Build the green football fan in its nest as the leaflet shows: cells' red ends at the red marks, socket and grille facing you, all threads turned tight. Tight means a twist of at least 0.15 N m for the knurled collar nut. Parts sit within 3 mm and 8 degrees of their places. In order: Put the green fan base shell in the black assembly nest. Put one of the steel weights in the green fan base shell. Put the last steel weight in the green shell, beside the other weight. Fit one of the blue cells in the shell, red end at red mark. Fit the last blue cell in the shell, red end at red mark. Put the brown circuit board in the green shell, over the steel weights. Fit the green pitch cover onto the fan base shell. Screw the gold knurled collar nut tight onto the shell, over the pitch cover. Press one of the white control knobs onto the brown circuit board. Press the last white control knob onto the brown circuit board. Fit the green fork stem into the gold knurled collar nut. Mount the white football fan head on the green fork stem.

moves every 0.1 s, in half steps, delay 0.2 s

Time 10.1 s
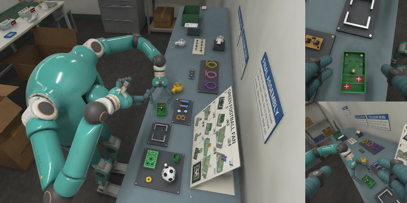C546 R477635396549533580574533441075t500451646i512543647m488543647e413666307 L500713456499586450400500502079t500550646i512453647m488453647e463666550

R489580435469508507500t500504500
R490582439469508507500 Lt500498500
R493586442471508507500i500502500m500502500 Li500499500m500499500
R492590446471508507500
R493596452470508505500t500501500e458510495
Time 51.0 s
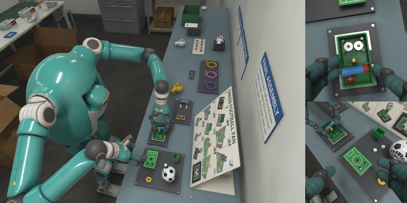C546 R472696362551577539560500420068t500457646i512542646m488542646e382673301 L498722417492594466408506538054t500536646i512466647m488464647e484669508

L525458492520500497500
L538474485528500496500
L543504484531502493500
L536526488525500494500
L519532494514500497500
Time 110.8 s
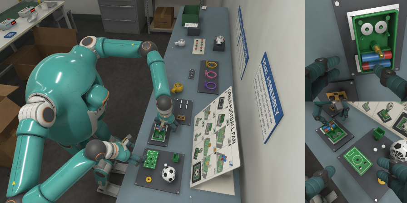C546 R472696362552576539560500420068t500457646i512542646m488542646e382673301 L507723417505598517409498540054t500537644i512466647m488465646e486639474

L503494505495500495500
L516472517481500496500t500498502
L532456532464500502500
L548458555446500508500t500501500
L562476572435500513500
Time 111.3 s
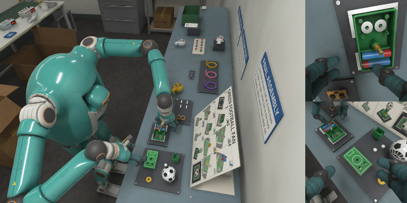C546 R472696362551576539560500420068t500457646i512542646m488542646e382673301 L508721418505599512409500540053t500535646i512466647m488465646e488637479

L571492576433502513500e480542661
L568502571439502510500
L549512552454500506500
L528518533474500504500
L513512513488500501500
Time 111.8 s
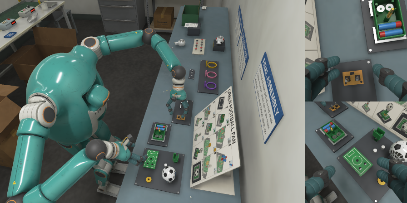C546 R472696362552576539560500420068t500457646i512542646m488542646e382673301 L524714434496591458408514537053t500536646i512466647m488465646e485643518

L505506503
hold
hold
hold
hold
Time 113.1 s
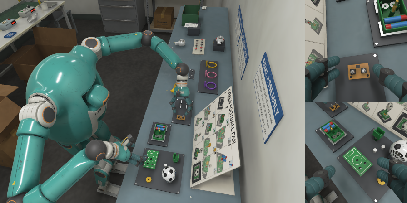C546 R472696362552576539560500420068t500457646i512542646m488542646e382673301 L528717438495585447408517535053t500536646i512466647m488465646e483649524

L500528502500498502500t500496499
L500524500t500489497i500508498m500508498
L500516500t500499500i500501500m500501500
L500508500
Lt500505501
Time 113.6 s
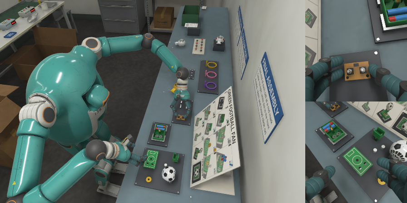C546 R472696362551576539560500420068t500457646i512542646m488542646e382673301 L528724439494585447407515535036t500526644i512473646m488473646e483653523

hold
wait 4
L500500502
hold
hold
hold
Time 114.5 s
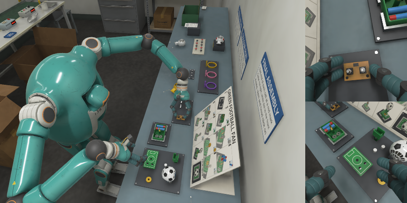C546 R472696362551576539560500420068t500457646i512542646m488542646e382673301 L528724439495585447407516535042t500530645i512472647m488471647e483654522

Lt500492500i500509500m500508500
Lt500498500i500502500m500501500
Lt500495499i500504499m500504499
Lt500495500i500506500m500505500
Lt500495500i500505500m500505500
Li500504500
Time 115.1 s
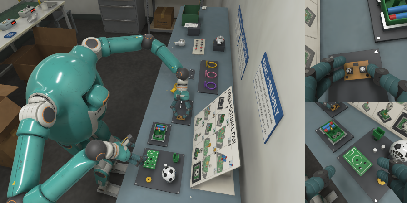C546 R472696362551577539560500420068t500457646i512542646m488542646e382673301 L528724439495585447407515535033t500526645i512476646m488475646e483654523

Lt500496500i500503500m500505500
Lt500498499i500502499m500502499
Lt500495499i500504499m500504499
Lt500496498
L500488500t500495499m500505499
L500468500i500502500m500506499
L497440497
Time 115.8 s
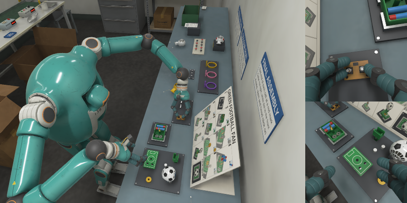C546 R472696362551577539560500420068t500457646i512542646m488542646e382673301 L528724439495585447407515535023t500521645i512483646m488478647e483654522

L490414490t500496499m500507498
L479402480t500495499i500502500e499442504
L468402466e500442498
L454414453e502450491
L439434440e504458483
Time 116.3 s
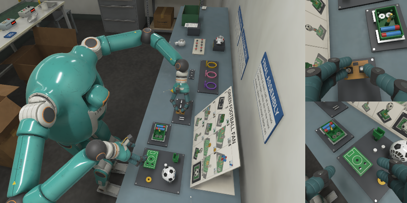C546 R472696362551576539560500420068t500457646i512542646m488542646e382673301 L526707437495585447408516535021t500520645i512485646m488479647e483644525

L430458430e508468473
L425484425e510480465
L426520427e513496458
L433542433498500500500e514508456
L442572446e514526456
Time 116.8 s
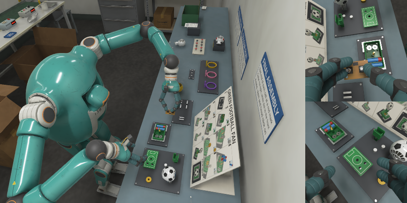C546 R472697362551577539560500420068t500457646i512542646m488542646e382673301 L509692420495585448407515535020t500520646i512487646m488479647e485634519

L456590459e513540460
L473584473e507540470
L487570489
L495546495
L498530500
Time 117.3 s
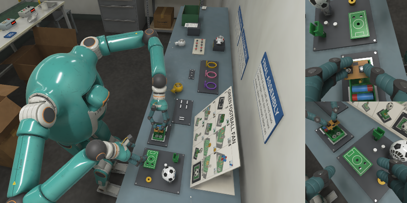C546 R472696362551577539560500420068t500457646i512542646m488542646e382673301 L496711406494585447407515534020t500520646i512487646m488479647e488641508

L500514500
hold
L500502500
hold
hold
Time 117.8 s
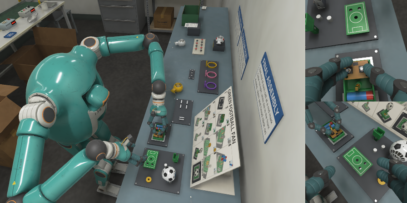C546 R472696362551576539560500420068t500457646i512542646m488542646e382673301 L495718406495585447407516534020t500520646i512487646m488479647e488645506

hold
L499500504499502496500
L499502504497502495500
L500504502
L500508502500500500500
L500508500
L500508500
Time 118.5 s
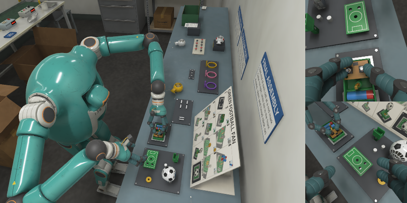C546 R472696362551577539560500420068t500457646i512542646m488542646e382673301 L495718406496584446408518535020t500520646i512487646m488479647e488645508

L500508500
L500508500
L500508500
L500508500
hold
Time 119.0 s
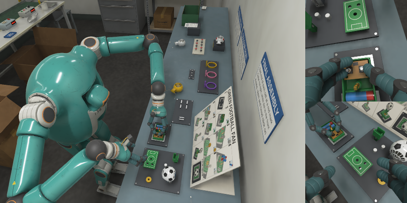C546 R472696362551577539560500420068t500457646i512542646m488542646e382673301 L495720406496584446408518535020t500520646i512487646m488479647e488646507

hold
hold
R503502503497518503500t500492500i500509500m500509500 Lt500497499m500504499
R506506509493540504500t500483500i500517500m500517500e534512506 Lt500501500m500501500
R515514519491560504500t500483500i500517500m500517500e569542523 Lt500502500i500498500m500498500
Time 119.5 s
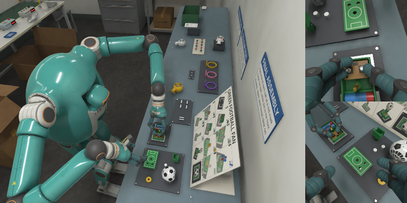C546 R472696362551577539560500420068t500457646i512542646m488542646e382673301 L495722406496584446408518535020t500520646i512487646m488479647e488647507

R527520527491576504500i500512500m500512500e613560546 Lt500503500i500497500m500497500
R536524533492580500500e634562566 Lt500504500i500495500m500496500
R542536538491574498500e630550575 Lt500506500i500490501m500494500
R541552536495548497500e590518553 Li500490501m500498500
R538564532e544508531 L498498500t500506500
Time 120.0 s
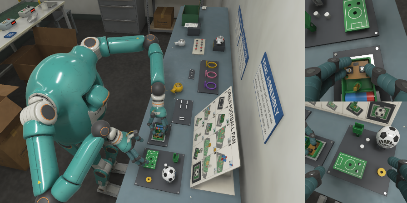C546 R478701367560580501508495400103t500439646i512560647m488560647e404684310 L495721406496584446408518535025t500522646i512484646m488476647e488647507

R523566519 L498484502t500505500
R510554510500500500500 L502464508500500502500t500506500i500498500
R505530503 L522448534499496504500t500502500
R500512502 L540446565500492510500t500499500
L552456582501492512500
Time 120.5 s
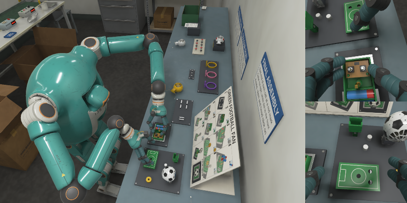C546 R486716373560579486487493401104t500439646i512560647m488560647e415689319 L496718407496584446408518535038t500529645i512475647m488473647e488645508

L556468590501492512500e476488567
L556480594498492511500e474494565
L559484595498492511500
L557494596499490513500
L556498592498490511500
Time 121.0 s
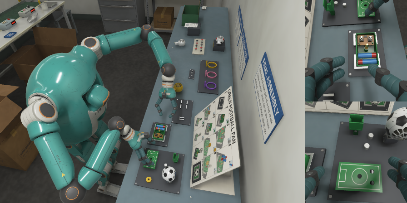C546 R486717374560579486487493401104t500439646i512560647m488560647e415690319 L508707429492583445404509528037t500528645i512474647m488473647e482641526

L543508572500494508500
L530512549499496506500
L516510525
hold
hold
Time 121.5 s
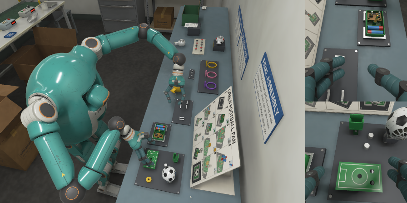C546 R486717374560579486487493401104t500439646i512560647m488560647e415690319 L521707450488581443402500521037t500528645i512474647m488473647e477644536

hold
R499516496
R496532493500502500500
R496542491
R497540495
R497530497
